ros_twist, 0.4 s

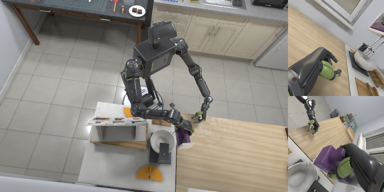R 607 -174 1124, 21 -16 -96, 49 87 -3, 70, tips 16 3 124, 21 88 125, 4 88 125, -12 88 122, -27 84 109. L 573 73 872, -18 -93 -32, -98 20 -1, 15, tips 15 -26 124, 15 -68 125, 6 -43 74, -10 -40 66, -21 -39 59. Base. Camera 698 -662 2295, -34 32 -89, 57 82 8

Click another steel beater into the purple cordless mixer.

right_twist: {linear: {x: -0.037, y: -0.196, z: -0.062}, angular: {x: 0.05, y: -0.01, z: -0.38}}
right_gripper: {position: 0.055}
right_thumb: {thumb_x: 0.000, thumb_y: 0.000, thumb_z: 0.000}
right_index: {index_x: 0.000, index_y: 0.000, index_z: 0.000}
right_middle: {middle_x: 0.000, middle_y: 0.000, middle_z: 0.000}
right_ring: {ring_x: 0.000, ring_y: 0.000, ring_z: 0.000}
right_little: {little_x: 0.000, little_y: 0.000, little_z: 0.000}
left_twist: {linear: {x: 0.000, y: -0.002, z: 0.000}, angular: {x: 0.00, y: 0.00, z: 0.00}}
left_gripper: {position: 0.015}
left_thumb: {thumb_x: 0.000, thumb_y: 0.000, thumb_z: 0.000}
left_index: {index_x: 0.000, index_y: 0.000, index_z: 0.000}
left_middle: {middle_x: 0.000, middle_y: 0.000, middle_z: 0.000}
left_ring: {ring_x: 0.000, ring_y: 0.000, ring_z: 0.000}
left_little: {little_x: 0.000, little_y: 0.000, little_z: 0.000}
cmd_vel: {linear: {x: 0.000, y: 0.000}, angular: {z: 0.000}}
